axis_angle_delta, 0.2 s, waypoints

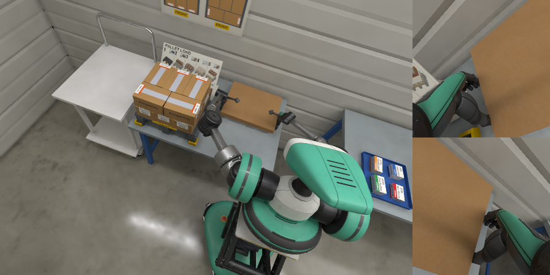R 694 31 10, 0 0 -100, 100 -7 0, 79, tips 14 0 124, 20 94 125, 4 94 125, -12 95 122, -27 96 107. L 699 427 12, 1 0 -100, -100 -3 -1, 80, tips 14 1 125, 20 -93 125, 4 -94 125, -13 -95 122, -28 -96 107. Base. Camera -294 326 1160, 51 9 -85, 33 -94 11

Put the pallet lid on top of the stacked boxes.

right position: -0.1 0.4 0.7; rotation: 0.11 0.03 0.99 0.5; gripper: 8.0; thumb: 0.4 -0.1 0.0; index: 0.2 0.1 0.0; middle: 0.0 0.0 0.0; ring: 0.0 0.0 0.0; little: 0.0 0.0 0.0
left position: 0.1 -0.4 0.7; rotation: -0.20 0.01 -0.98 0.5; gripper: 8.0; thumb: 0.3 0.0 -0.1; index: 0.4 -0.1 0.0; middle: 0.0 0.0 0.0; ring: 0.0 -0.1 0.0; little: 0.0 0.0 0.1
base: 0.0 0.0 0.0
